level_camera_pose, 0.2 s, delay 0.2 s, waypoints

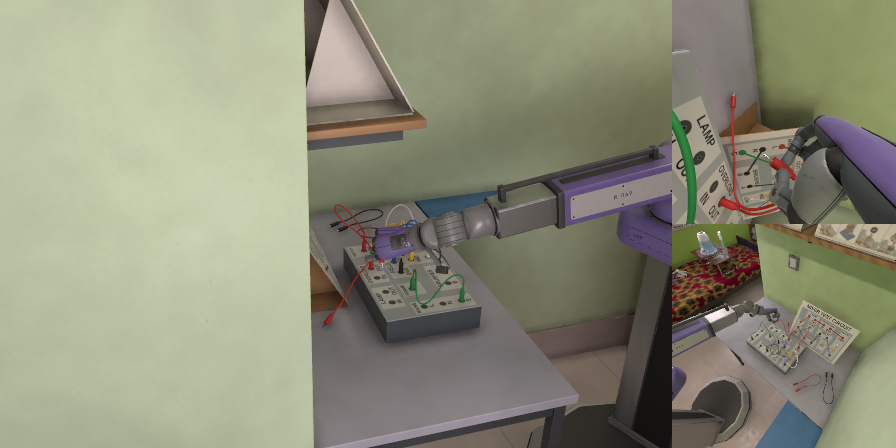R 106 949 1630, -23 60 76, -96 0 -29, 0, tips 18 38 104, 20 57 104, 7 32 70, -8 29 64, -17 31 56. Base. Camera 1928, 0 47 88, 100 0 0
R527737657477560576404500471000t500500500i500500500m500500500r500500500l500500500 B500500500

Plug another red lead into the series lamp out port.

R530755664477560576404500471000t503519484i501486491m500500501r500500499l501500500
